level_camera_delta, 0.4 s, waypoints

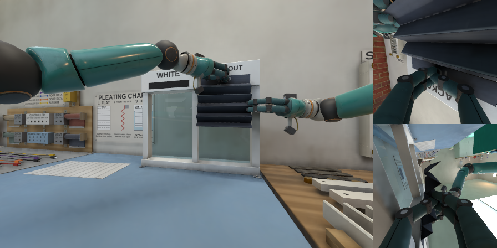R 210 -58 459, -99 -6 11, -11 -9 -99, 0, tips 0 -2 143, 12 3 145, -12 1 145. L 134 -171 515, 81 5 59, -59 0 81, 0, tips 0 0 141, 12 -4 146, -12 -5 146. Base. Head 0 0. Camera 982, 0 0 100, 100 0 0

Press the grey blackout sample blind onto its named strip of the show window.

R501501501500500500500t500526480i500479487m500477486 L492502468500499500500t500500501i500506498m500506498 B500500500
